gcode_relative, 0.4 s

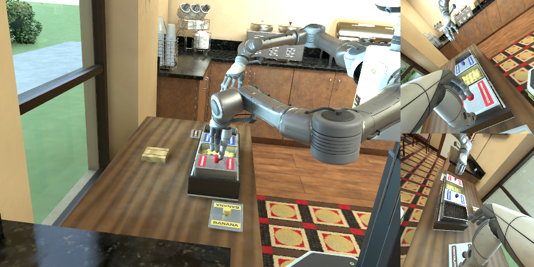R 581 -403 239, 0 0 -100, 49 87 0, 104, tips 8 -13 131, 24 113 135, 7 115 134, -11 115 130. L 607 158 176, 1 -1 -100, -15 99 -1, 38, tips 14 -23 134, 25 -78 136, 6 -78 135, -12 -78 131. Base. Camera 590 1233 660, 8 -93 -37, -99 -11 7

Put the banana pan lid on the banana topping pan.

T1 G91 G1 X0.0 Y0.3 Z0.1
T2 G91 G1 X-3.8 Y63.4 Z-10.2 A0.0 B0.1 C-12.3 S38.0
